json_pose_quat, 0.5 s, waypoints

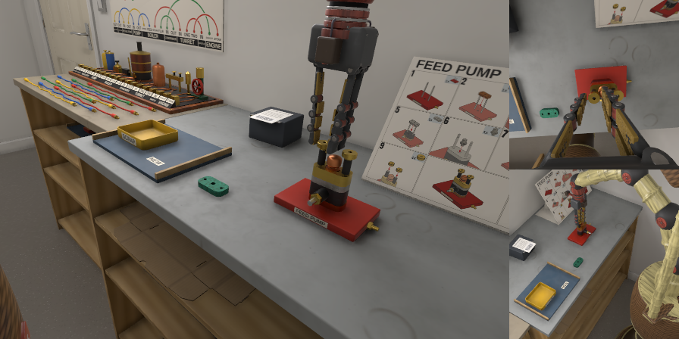R 682 68 1005, 0 0 -100, 31 -95 0, 32. Camera 312 -327 1194, 45 77 -45, 88 -48 6
{"arm": {"position": [0.682, 0.068, 1.005], "rotation": [0.001, -0.988, -0.155, 0.001], "gripper": 0.032}}

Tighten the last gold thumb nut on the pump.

{"arm": {"rotation": [0.000, -0.973, -0.230, 0.001]}}
